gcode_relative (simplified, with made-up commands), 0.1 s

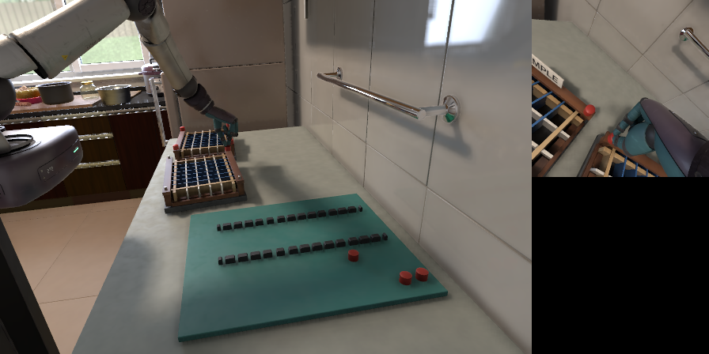R 486 469 96, 1 1 -100, 100 9 1, 0, tips 13 36 125, 18 48 125, 6 44 68, -10 41 61, -22 40 55. Base. Camera 489 -651 437, 10 91 -40, 99 -13 -6

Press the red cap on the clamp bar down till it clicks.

G91 G1 X0.0 Y0.0 Z0.6
M100 (thumb) -0.2 -1.2 0.4
M100 (middle) 0.0 -0.1 -1.0
M100 (little) -0.1 1.0 -1.2
